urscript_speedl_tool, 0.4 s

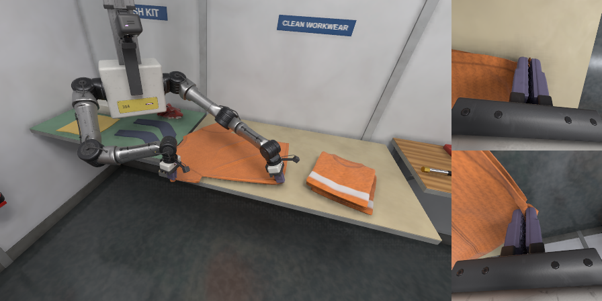R -224 715 801, 0 100 0, -42 0 -91, 4. L 306 715 806, 41 89 -18, -38 0 -92, 3. Base. Camera 1555, 3 57 82, 100 -5 0

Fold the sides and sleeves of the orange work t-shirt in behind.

speedl(in_tool([-0.001, -0.004, 0.000, 0.00, 0.00, 0.00]), a=5) # right
rq_move(239) # right
speedl(in_tool([0.000, -0.006, 0.000, 0.00, 0.00, 0.00]), a=5) # left
rq_move(255) # left
set_base([0.002, -0.003, 0.001])
